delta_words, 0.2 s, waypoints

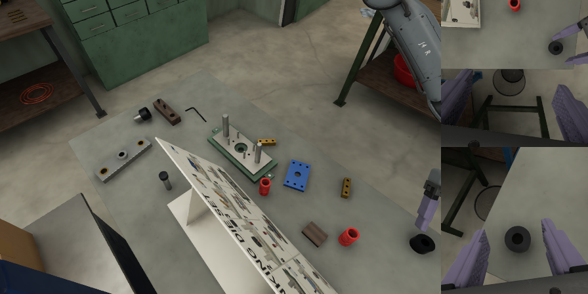R 448 543 177, -23 74 -63, -94 -1 34, 62. L 380 319 88, -15 99 5, 87 11 48, 94. Base. Camera 627, -4 79 61, 100 5 0

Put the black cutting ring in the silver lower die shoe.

R down 10 near 5 tipright 1 B500500500
